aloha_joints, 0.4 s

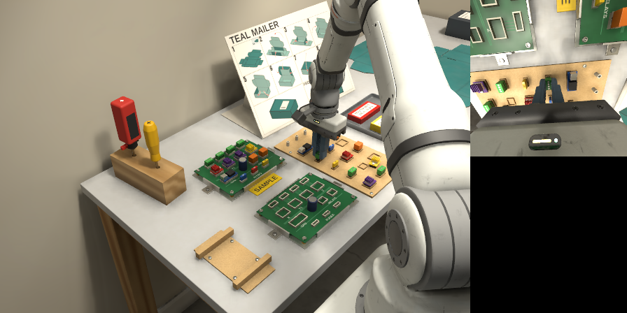R joints 41 55 90 0 34 49, 506 -390 25, 0 0 -100, 100 0 0, 11. Torso joints 571. Base. Camera -37 409 715, 59 -55 -59, -70 -71 -4
[0.719, 0.965, 1.574, -0.003, 0.598, 0.856, 0.10, 0.571, 0.000, 0.000, 0.000]

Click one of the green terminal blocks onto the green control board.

[0.686, 0.849, 1.677, -0.003, 0.611, 0.889, 0.00, 0.571, 0.000, 0.000, 0.000]
